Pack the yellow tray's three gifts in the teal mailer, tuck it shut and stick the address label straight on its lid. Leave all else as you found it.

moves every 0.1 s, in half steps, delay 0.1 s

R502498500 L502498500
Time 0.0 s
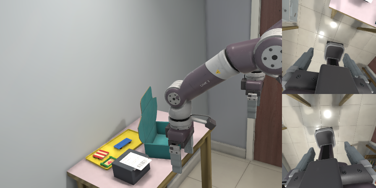C523 R591631481501600500547500588094e647537466 L517641431501600500547499588094e570550402

R502494498 L502494500
R502482498e500484500 L502482500e500484500
R502466500e498466500 L502466498e500466500
R502454500e500456500 L502452498e500456500
R502446498e504456498 L502444498e502454498
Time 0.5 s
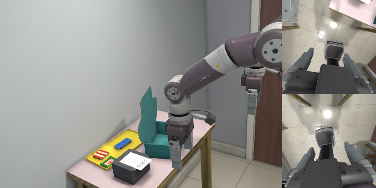C523 R591626481501600500547500588094e647533465 L517636431501600500547499588094e570546402

R502446498e504456498 L502446500e502454498
R502456500e498456500 L502456500e500458500
R502460500e498458500 L502458500e500460500
R502458500e498458500 L500458500e500458500
R502454498e500456500 L502456498e500458500
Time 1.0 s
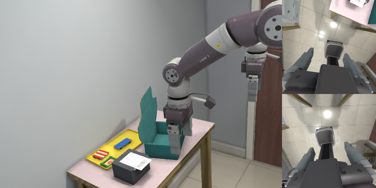C523 R591614481501600500547500588094e647522465 L517624431501600500547499588094e570534402

R502458498e500458500 L502456498e500458500
R502466498e494460502 L502464498e498462502
R502480500e492470501 L502480500e496472504
R502494500 L502494500
hold
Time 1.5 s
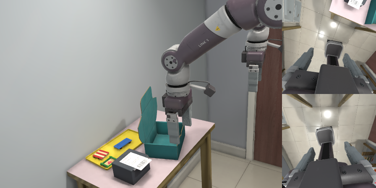C523 R591605481501600500547500588094e647511466 L517615431501600500547499588094e570524402

hold
hold
hold
B503499499
B509498498
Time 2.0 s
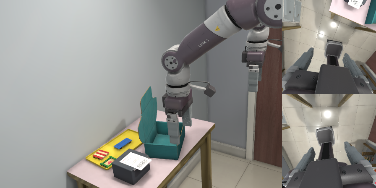C523 R591605481501600500547500588094e647511466 L517615431501600500547499588094e570524402

B518495495
B528493493
B537490490
B545488488
B551486487
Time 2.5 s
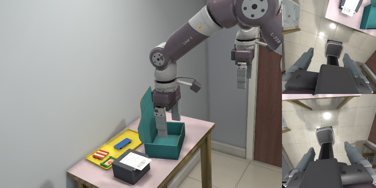C523 R583605492501600500550499587094e639511474 L507615444500600501550499587094e561524412

B556485486
B560484484
B564483483
B565483483
B565482483
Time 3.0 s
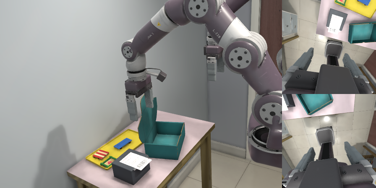C523 R564605519501600500555500584094e620511496 L485615475501600500554499584094e538524439

B563483483
B560484484
B556485486
B550486487
B543489488
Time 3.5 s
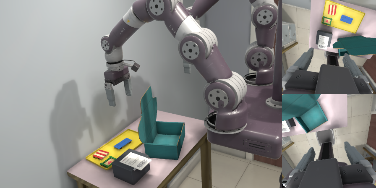C523 R546605547501600500559500580094e601511521 L465615508501600500559499581094e516524469

B536491490
B528493493
B519495496
B509497498
hold
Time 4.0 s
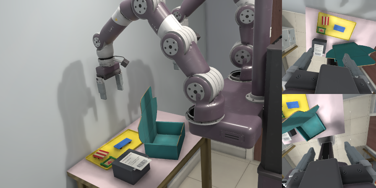C523 R538605561501600499562500579094e591511535 L456615524501600500561499579094e504524486

hold
hold
hold
hold
hold
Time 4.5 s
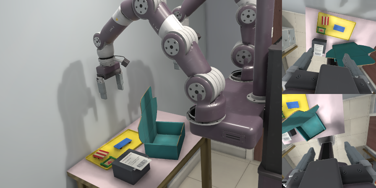C523 R538605561501600500562500579094e590511536 L456615524501600500562499579094e504524486

hold
hold
R500504504500490500460 L504510502500510500500
R495512510500478500460 L501526510500522500500
R491520515500472500460 L499536516500530500500
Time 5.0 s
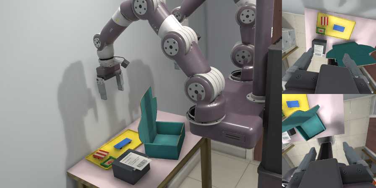C523 R538606562501600499558500582070e590511536 L457617525501600500565499576094e503524487

R491522517500468500475 L501540516500532500461
R493522518502464500500 L501544516500536500500
R493522518502462502500 L503544518500538500500
R493522518500462502500 L503544518502538502500
R491522519500464500500 L503546518502538502500
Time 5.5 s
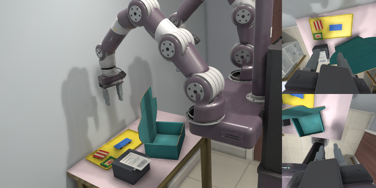C523 R535612567501600500529500596029e584513540 L456628530501600500586499551055e499530492

R491522519502464500500 L501546516500536500500
R491522517502462500500 L501544518500536500500
R491522517502462500500 L501544518500538500500
R491522517500464502500 L503544516500538500500
R493522518500464502500 L503546516502538502500
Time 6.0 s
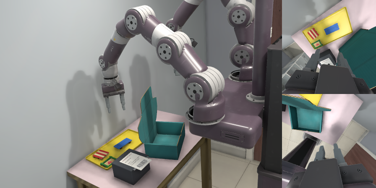C523 R532618572501600500494500600029e577515545 L456641535501600499598499518055e495538499

R493524518502462500500 L501544518502538502500
R491522517502462500500 L501544518500536500500
R491522517500464500500 L501546516500536500500
R491522517500464500500 L501546516502538500500
R491522517502464502500 L501544518502538502500
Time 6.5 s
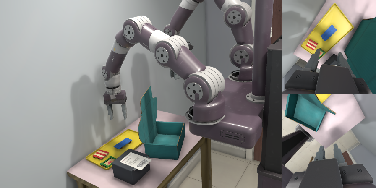C523 R530625577501600500460501592029e571519550 L456654540501600499599499483055e492547505

R491522517502462502500 L501544518500536502500
R493522518502462500500 L501544518500536500500
R491524517500464500500 L503544518502538500500
R491524517500464500500 L501544516502538502500
R491522517502464500500 L501540516500534502500
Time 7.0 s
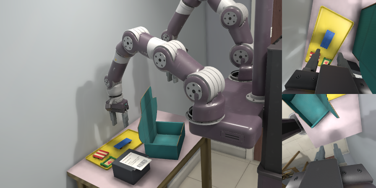C523 R527632582500600500431501573029e565523555 L456667545500600500586500450055e489557510

R493522518502462500500 L501536514500530500500
R491522517500462502500 L501528510502524500500
R491522517500464502500 L502518506502516500500
R493520518502466500500 L502508502500508500500
R493518514502470500500
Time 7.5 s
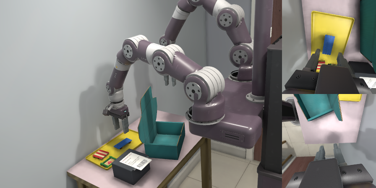C523 R524638587500600500412500548029e561528560 L456675548500600500573500432055e488566513

R493512510502478500500
R496508506500484502500
R500502504500492502500
R502500500
hold
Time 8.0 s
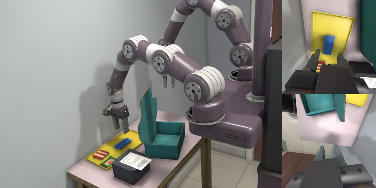C523 R523641590500600500405500530029e558531563 L456675548500600500573500431055e488566513

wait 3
L502498498
R502496496 L502496498
hold
hold
L502498498
hold
L500510498
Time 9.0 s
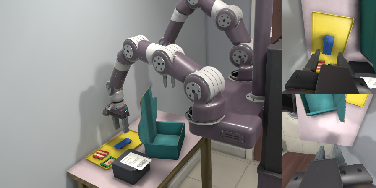C523 R523641590500600500405500530029e558530562 L456675548500600500573500431055e488566513

L498528496
L498544496
L498554496
L496554498
L498546498
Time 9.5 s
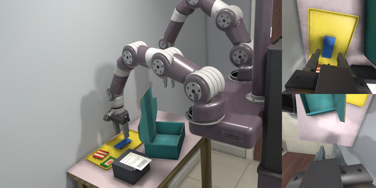C523 R523641590500600500405500530029e558530562 L456683548500600499573499431055e487573514

L500538498
L500530496
L500520498
L500512500
L502508498
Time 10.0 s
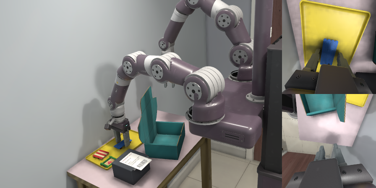C523 R523641590500600500405500530029e558530562 L455693547500600500573499431055e486582515

hold
hold
hold
L502498500500502500482
hold
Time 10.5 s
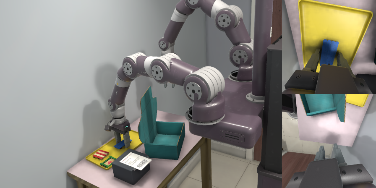C523 R523641590500600500405500530029e558530562 L455695547500600500573500431052e486583515

L500498498
L500498498
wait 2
L502486498
L502472494
L503462484500498500500
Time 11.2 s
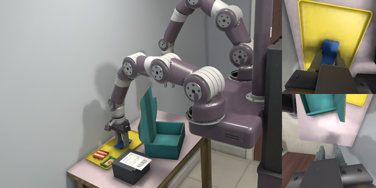C523 R523641590500600500405500530029e558530562 L455694547500600500572500431040e486583515

L506456468500496500500
L507450446500494500500
L510448429500492500500
L513448415500492500500
L516448405498490498500
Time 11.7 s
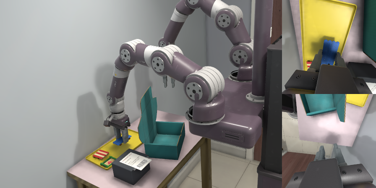C523 R523641590500600500405500530029e558530563 L456682537499600501575501434040e485567510

L514450401498490498500
L514452399498490500500
L518462397498490500500
L524472397498490498500
L534486402498490498500
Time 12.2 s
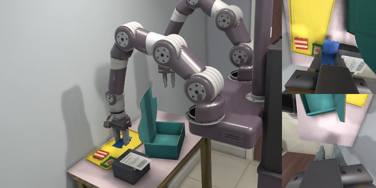C523 R523641590500600500405500530029e558530563 L459671514499600501580501440040e485549495

L548496409498488500500
L565502422498488500500
Re498504500 L582506441500488500500e499488484
L594506468500488500500e510496507
L598506496500488498500
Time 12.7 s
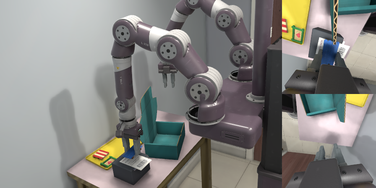C523 R523641590500600500405500530029e558531563 L474669489499600500586501450040e485543484

L595506526500490498500
L587506550500490498500
L578506569500490498500
L567506584500488498500
Re492492505 L558508594502488498500e539504543
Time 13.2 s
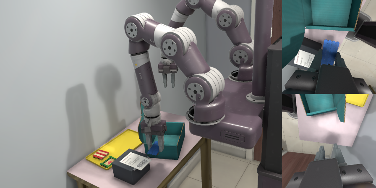C523 R523641590500600500405500530029e559531562 L497671497499600499591500459040e496544499

L550508597502490498500
L544506591500490502500
L541506583502490500500
L530502566502492500500
L521500549
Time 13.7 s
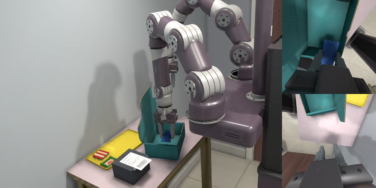C523 R523641590500600500405500530029e558530563 L511673521500600500595500468040e514546514

L510498527
hold
hold
hold
L500518498
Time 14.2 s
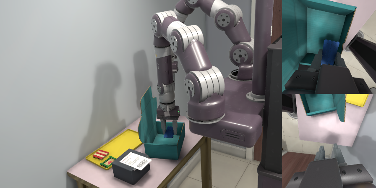C523 R523641590500600500405500530029e558530563 L514673527500600500595500470040e517547517

L498540498
L496556498
L496560496
L498556496
L500548496
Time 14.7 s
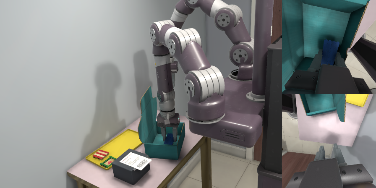C523 R523641590500600500405500530029e558530563 L513684527500600500595500470040e515557522

Re500504500 L500538496e489540521
L500528498
L500518498
L500510498500500500510
hold
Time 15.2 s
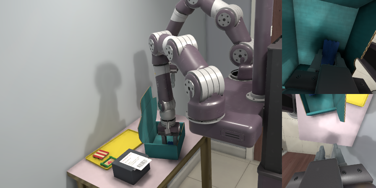C523 R523641590500600500405500530029e558530563 L512694527500600500595500470040e513567526

hold
hold
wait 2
L502478498
L502454498
L500436498
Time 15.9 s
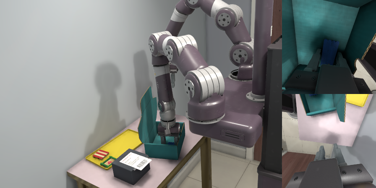C523 R523641590500600500405500530029e558530563 L513693527500600500595500470050e513566526

L500430498
L497432488500496500500
L490438475500490500500
L481452455500484500500
L472468434498478500500
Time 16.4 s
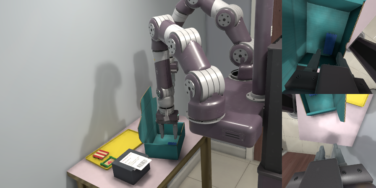C523 R523641590500600500405500530029e558530563 L512676525500600501596501473050e514549518

L463484416498472500500
L456492405500468500519
L450496401500466500500
L446498404500466500500
L437498414498464500500
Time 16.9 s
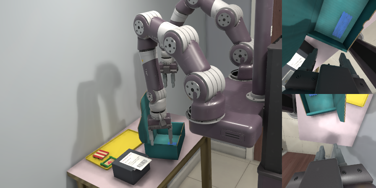C523 R523641590500600500405500530029e558530563 L501671503500600501600500498069e500544504

L426498429498464502500
L415500455498466502500
L407502478498466502500
L403504506498464502500
L404504530500464502500
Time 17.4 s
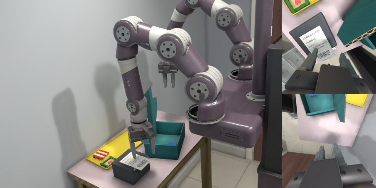C523 R523641590500600500405500530029e558530563 L480671488500600500596500530069e484544486

L411504551500464500500
L416504563500466500500
L421502573500466502500
L425502575500466502500
L427504578500466502500
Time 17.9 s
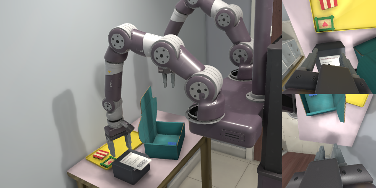C523 R523641590500600500405500530029e558530563 L456673502501600500581499559069e480551490

L429504578500466502500
L433504574502468502500
L440502564502472502500
L453502549502478502500
L468500534500484502500
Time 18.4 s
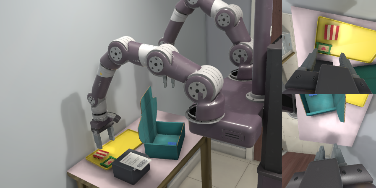C523 R523641590500600500405500530029e558530563 L438674522501600500560500580069e476564498

L485500517500492502500
hold
hold
hold
L500518498
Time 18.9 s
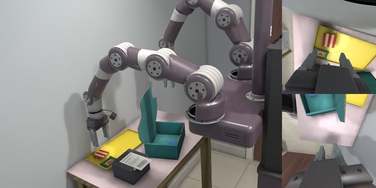C523 R523641590500600500405500530029e558530563 L433674527500600500554500584069e476568500

L498538498
L498552498
L498554500
L498550500
L500544498
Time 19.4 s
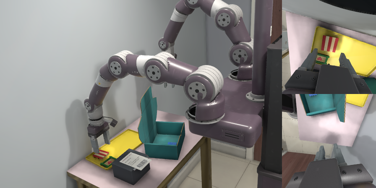C523 R523641590500600500405500530029e558530563 L433685527500600499554500584069e474578501

L500532498
L502524498502498500500
L502516500
L502512498
L502504500
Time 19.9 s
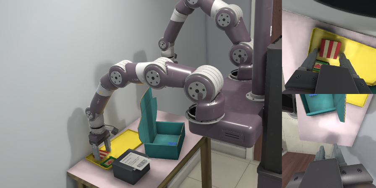C523 R523641590500600500405500530029e558530563 L432693527500600500554500584069e473586501

hold
L502498500500500502481
hold
hold
hold
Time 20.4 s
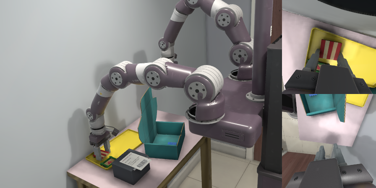C523 R523641590500600500405500530029e558530563 L432694527500600500554500584055e473587501

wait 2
L502486498
L504472496
L508456493
L515446487
L524436475500498498500
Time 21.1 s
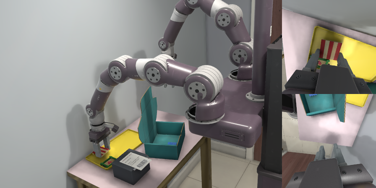C523 R523641590500600500405500530029e558530563 L433688526499600500554500584055e474581500

L534430464
L547434453498496498500
L556446443498494498500
L564464434498494498500
L571482428500494498500
